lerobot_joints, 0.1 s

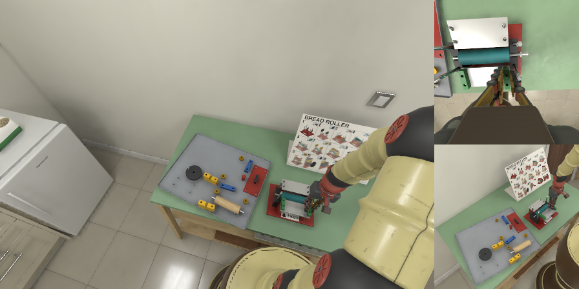R joints 37 3 45 110 0 22 -18, 349 -243 118, 0 0 -100, -33 -94 0, 13. Torso joints 349. Base. Camera 50 184 975, 62 -4 -79, -6 -100 0
{"j1.pos": 37.3, "j2.pos": 2.7, "j3.pos": 45.0, "j4.pos": 110.2, "j5.pos": -0.4, "j6.pos": 21.9, "j7.pos": -17.6, "grip.pos": 10, "t1.pos": 349.4, "forward.pos": 0.0, "left.pos": 0.0, "turn_left.pos": 0.0}

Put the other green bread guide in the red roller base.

{"j1.pos": 37.3, "j2.pos": 3.7, "j3.pos": 45.5, "j4.pos": 109.7, "j5.pos": -0.4, "j6.pos": 21.0, "j7.pos": -17.6, "grip.pos": 21, "t1.pos": 349.4, "forward.pos": 0.0, "left.pos": 0.0, "turn_left.pos": 0.0}
